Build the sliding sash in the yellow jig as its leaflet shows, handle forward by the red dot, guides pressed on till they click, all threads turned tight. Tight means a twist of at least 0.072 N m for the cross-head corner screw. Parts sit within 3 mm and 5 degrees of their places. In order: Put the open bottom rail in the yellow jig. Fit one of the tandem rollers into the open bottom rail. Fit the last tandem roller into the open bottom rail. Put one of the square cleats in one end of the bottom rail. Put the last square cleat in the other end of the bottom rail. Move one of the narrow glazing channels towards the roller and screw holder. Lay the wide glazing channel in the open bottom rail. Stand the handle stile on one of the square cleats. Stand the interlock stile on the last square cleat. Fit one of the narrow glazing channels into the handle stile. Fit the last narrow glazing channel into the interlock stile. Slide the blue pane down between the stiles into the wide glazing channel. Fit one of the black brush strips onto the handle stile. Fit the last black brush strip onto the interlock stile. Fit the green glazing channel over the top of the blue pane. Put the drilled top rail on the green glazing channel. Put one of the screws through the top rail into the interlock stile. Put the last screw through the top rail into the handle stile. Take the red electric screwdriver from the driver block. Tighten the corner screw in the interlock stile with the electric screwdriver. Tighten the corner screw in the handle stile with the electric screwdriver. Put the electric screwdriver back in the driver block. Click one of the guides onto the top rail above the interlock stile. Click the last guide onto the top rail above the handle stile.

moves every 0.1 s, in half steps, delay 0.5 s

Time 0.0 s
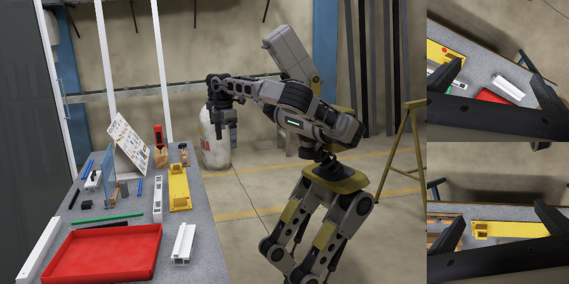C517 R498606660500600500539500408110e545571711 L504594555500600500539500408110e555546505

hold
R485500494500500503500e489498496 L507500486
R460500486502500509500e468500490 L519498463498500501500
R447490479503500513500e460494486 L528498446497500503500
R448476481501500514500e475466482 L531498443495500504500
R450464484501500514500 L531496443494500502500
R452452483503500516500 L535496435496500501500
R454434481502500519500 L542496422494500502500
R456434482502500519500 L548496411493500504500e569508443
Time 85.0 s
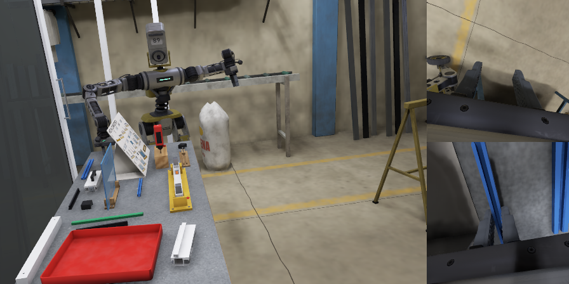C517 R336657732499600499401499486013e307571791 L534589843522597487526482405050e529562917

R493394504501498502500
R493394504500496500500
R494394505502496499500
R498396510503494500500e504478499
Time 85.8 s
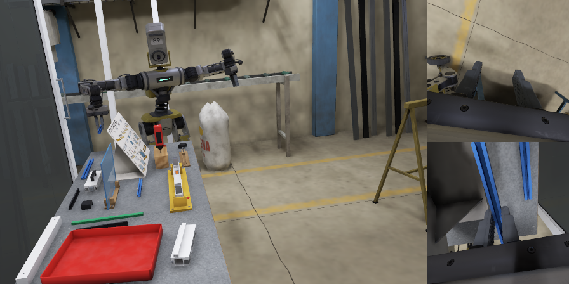C517 R333611734500600499402500482012e300565798 L534589843522597487526482405050e529562917

R582486562501466502500
R587498565502466499500
R589506564502464499500
R588512563502464499500
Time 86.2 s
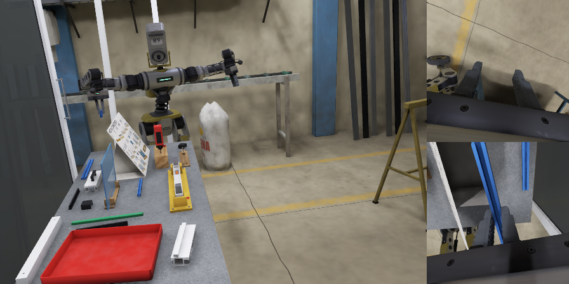C517 R340593741500600499405500468012e301561798 L534589843522597487526482405050e529562917

R585526559502464499500e520486481
R581540555502462499500e526482478
R575556550502462499500
R570570544502464499500
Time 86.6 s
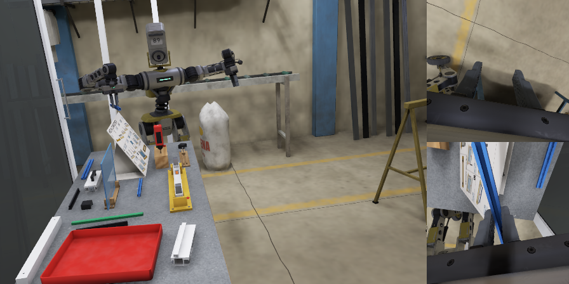C517 R358591755499600499417499445012e303559796 L534589843522597487526482405050e529562917

R563580539502464499500
R559584537500464497500
R558586535500466497500
R559586534502466499500
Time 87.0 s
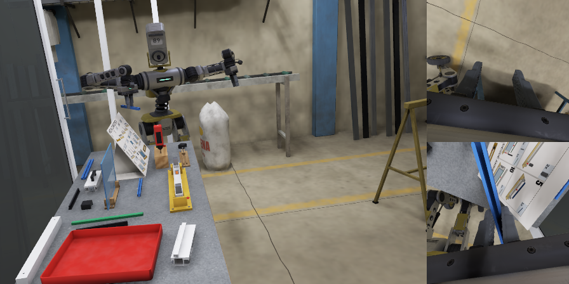C517 R376599767499600499435499424012e309556791 L534589843522597487526482405050e529562917

R559586534502464499500
R558586535502464499500e568520463
R558586535500466497500e573522466
R558586535499466498500
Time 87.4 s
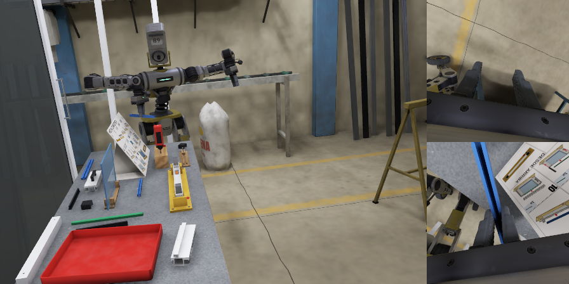C517 R389617775499600499457499410012e317558784 L534589843522597487526482405050e529562917

R558586535500466500500
R556584534502466499500
R551582531500470497500
R542576525499474498500
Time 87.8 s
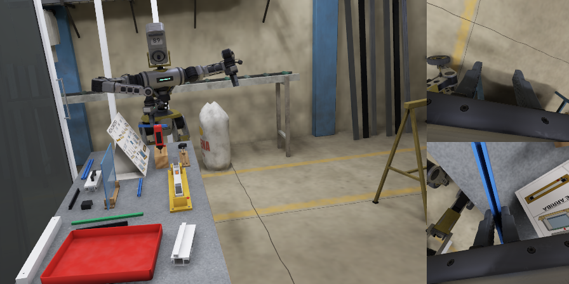C517 R401635782499600500482500402012e332562775 L534589843522597487526482405050e529562917

R524564514499484498500
R509550505e521524501
R501536502
R500522500
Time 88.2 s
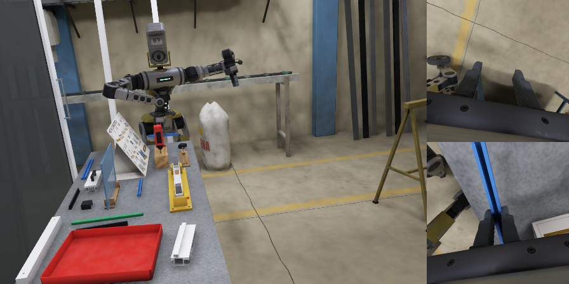C517 R413654790499600500507500400012e349572771 L534589843522597487526482405050e529562917

R499512498
hold
hold
R500502500500500500513
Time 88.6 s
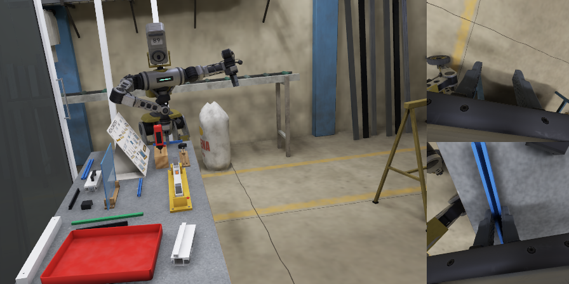C517 R416665792500600499514499401012e356578770 L534589843522597487526482405050e529562917

hold
hold
hold
hold
hold
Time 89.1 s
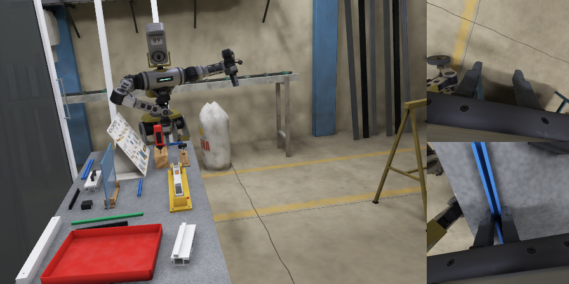C517 R416666792500600500514500401012e356579770 L534589843522597487526482405050e529562917

R499474498
R499446498500502500500
R491424492500508500500
R480414485500516497500
R472406479499524496500
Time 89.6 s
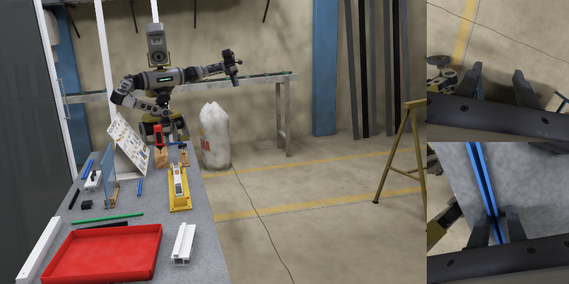C517 R416667792500600500514500401025e356579770 L534589843522597487526482405050e529562917

R466402474499530496500e435446515
R463402471499534496500e431448520
R462402469499534496519e429458524
R462402469499534496500e435462528
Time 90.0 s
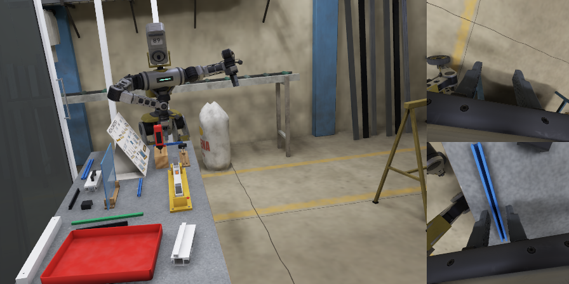C517 R414652790501600499508499400025e349571771 L534589843522597487526482405050e529562917

R462402469499532496500e440466531
R462402469499532496500
R462402469499534496500
R458406465499536496500
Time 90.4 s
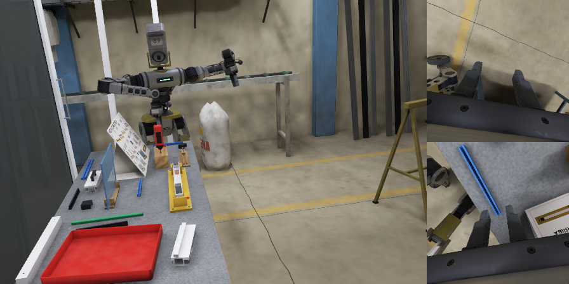C517 R406630784505600497484498401034e334560775 L534589843522597487526482405050e529562917

R451412460499536496500
R441428453498536494500
R430446446496536495500
R421466438495536497500
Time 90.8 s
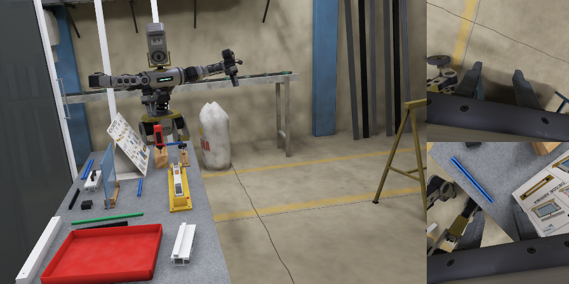C517 R398608777508600495460499408044e321554782 L534589843522597487526482405050e529562917

R416484432496534498500
R413494432496534498500
R410500432495534497500
R410500432493534498500
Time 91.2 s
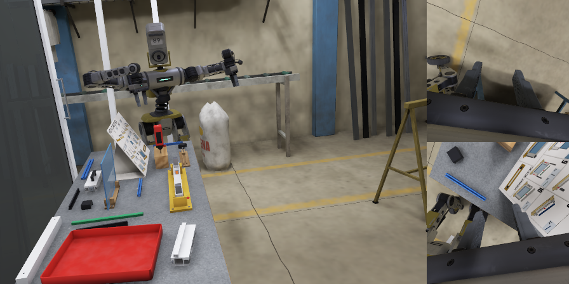C517 R385592767511599491436500423044e311554789 L534589843522597487526482405050e529562917

R412502430494532499500
R413506432496532498500
R413514432495532497500
R418532435493528498500
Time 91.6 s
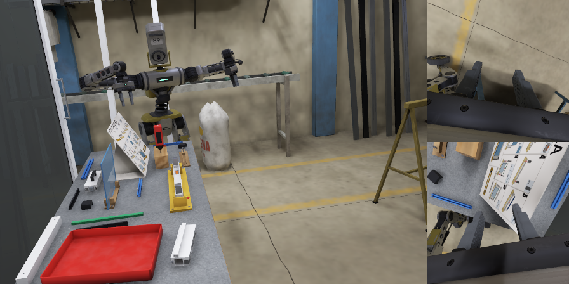C517 R366590753510598485419500442044e302560796 L534589843522597487526482405050e529562917

R426552442494522499500
R437572451497516500500
R447586458498510501500
R455596464498506501500
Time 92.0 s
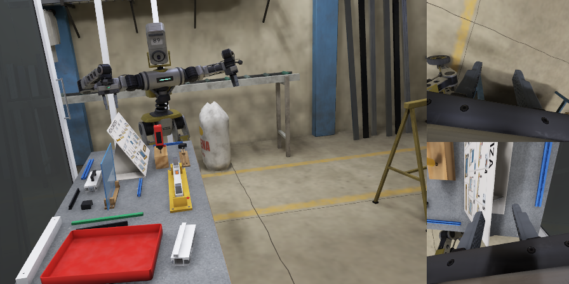C517 R347591738508598480407500464044e299564801 L534589843522597487526482405050e529562917

R461600468497504500500
R462600469497504500500
R463600471497504500500e507500489 Le499500498
R465600470497504500500
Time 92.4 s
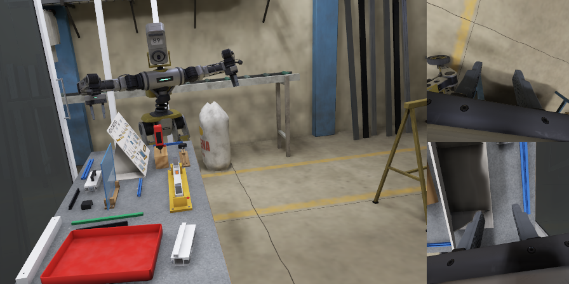C517 R332606727506597477403500476044e297567803 L534589843522597487526482405050e529562917

R463598468497504500500
R463600471
R467592473498502501500
R474572478498504501500
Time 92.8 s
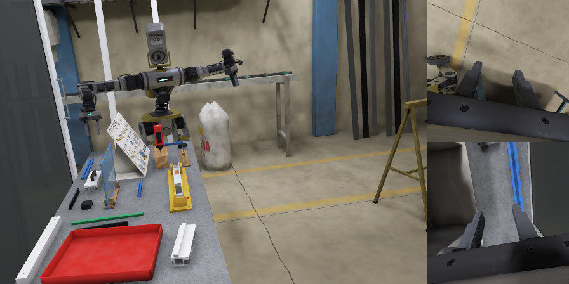C517 R323627721505597476402500480044e297568802 L534589843522597487526482405050e529562917

R483552483
R492528491
hold
hold
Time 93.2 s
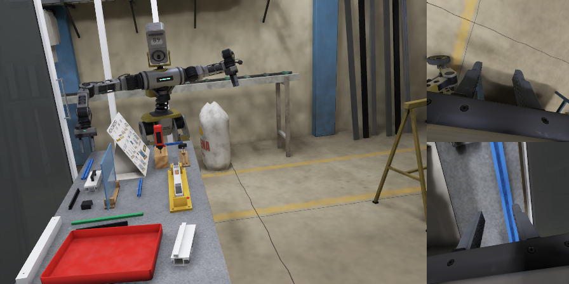C517 R315648714504597475402500482044e303571795 L534589843522597487526482405050e529562917

hold
hold
hold
R503500500
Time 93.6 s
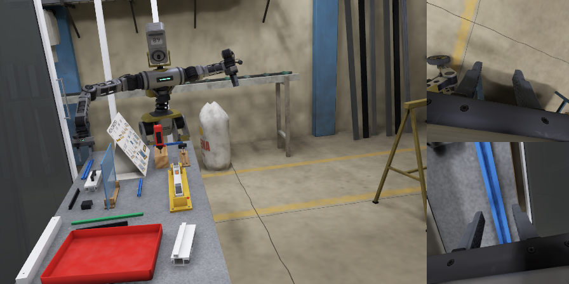C517 R312655712504597475401499484044e306573792 L534589843522597487526482405050e529562917

hold
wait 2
R500514497499500498500
R502528496
R502534496500500497500
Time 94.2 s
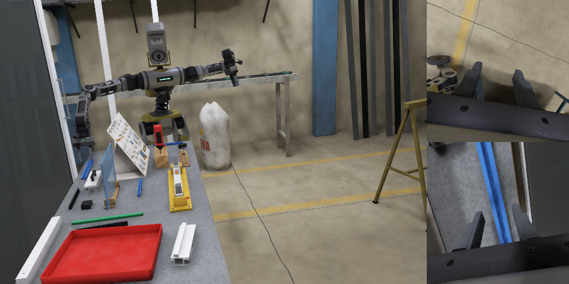C517 R313655712504597475401499483044e306573792 L534589843522597487526482405050e529562917

R502534496e517508486
R500532497
R501524494
R499514498
hold
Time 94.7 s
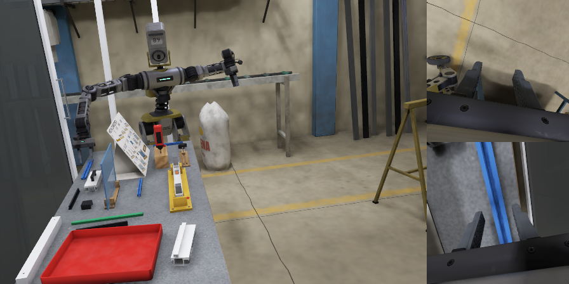C517 R313659712504597474401500483044e308575790 L534589843522597487526482405050e529562917

hold
R500500500500500500460
R500500500500500500460
R500500500500500500464
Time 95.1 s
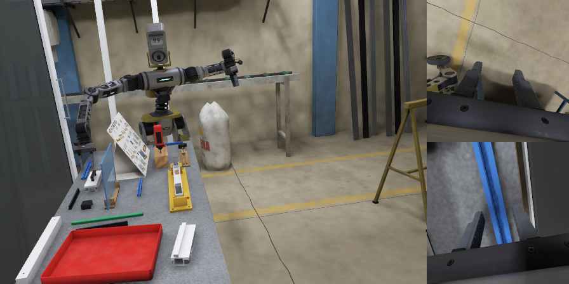C517 R313665711505597475401501483044e311577788 L534589843522597487526482405050e529563917

hold
hold
hold
R501476502
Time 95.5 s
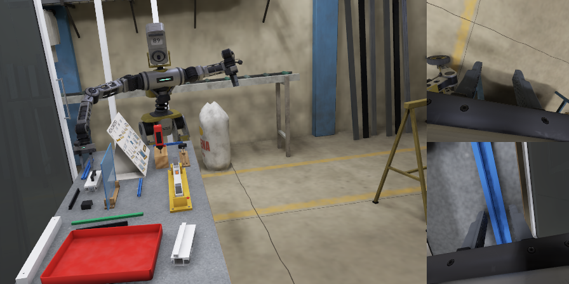C517 R313665711505597474401501483024e310577788 L534589843522597487526482405050e529563917

R504448502
R515424511500496500500
R526412522500494500500
R533406527500494500500
R535404530500492500500
R538404531502492499500
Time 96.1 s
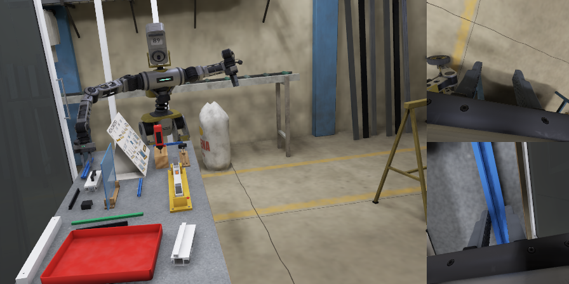C517 R313660711505596474401501483024e308574790 L534589843522597487526482405050e529563917

R539404532502492499500
R539404532501492502500
R539404532501492502500
R538404531502492499500
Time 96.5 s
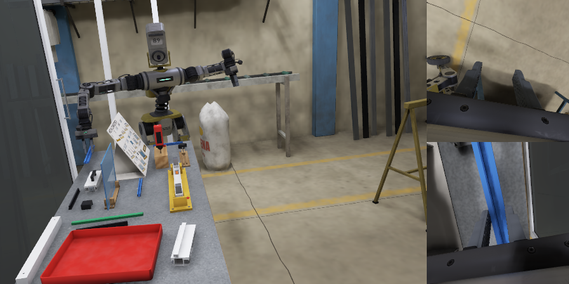C517 R320640717506596474402500478024e300569799 L534589843522597487526482405050e529563917

R538404531502490499500
R539404532502490499500
R544406534502490499500
R549414540501488502500
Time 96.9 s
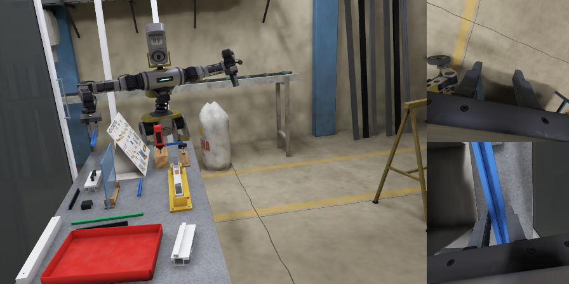C517 R328619724507596474404500473024e296568804 L534589843522597487526482405050e529563917

R557424547501482502500
R567442553502476499500e509480492
R573460557502470499500e506478495
R564478553500472500500e506488492
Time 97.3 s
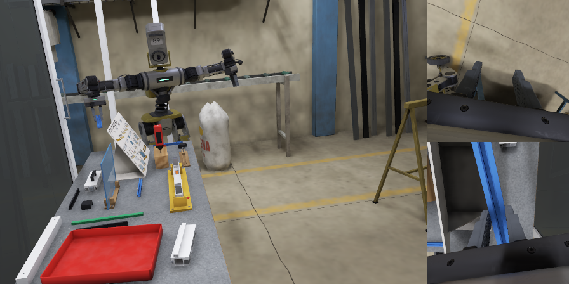C517 R337598731510596475406501466024e296566804 L534589843522597487526482405050e529563917

R557494547502476499500e506496492
R559502550502474499500e508490494
R570500557500468500500e510488490
R577498566500464500500e513488484
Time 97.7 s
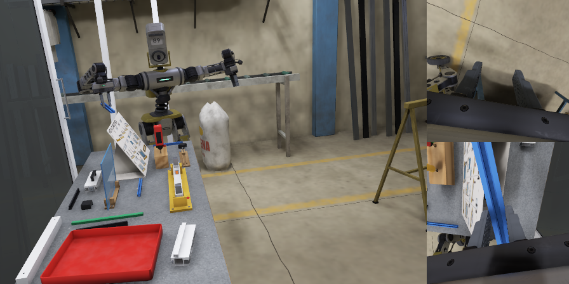C517 R350585742513596477413500451024e298562802 L534589843522597487526482405050e529563917

R580500569502462499500e519480482
R582500568502462499500
R582500568500464500500
R582502568500464500500
